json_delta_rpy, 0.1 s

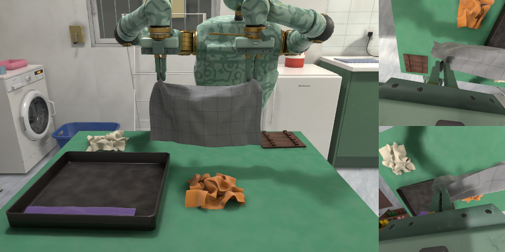R 536 -275 295, -1 -1 -100, 0 100 -1, 3. L 536 11 296, 0 0 -100, 1 -100 0, 12. Base. Camera 1457 -118 479, -93 -7 -36, -7 100 -1

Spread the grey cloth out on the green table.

{"right": {"position": {"x": 4.1, "y": -9.1, "z": -6.3}, "grip": 0.05}, "left": {"position": {"x": 3.5, "y": -7.6, "z": -7.0}, "grip": 0.06}}
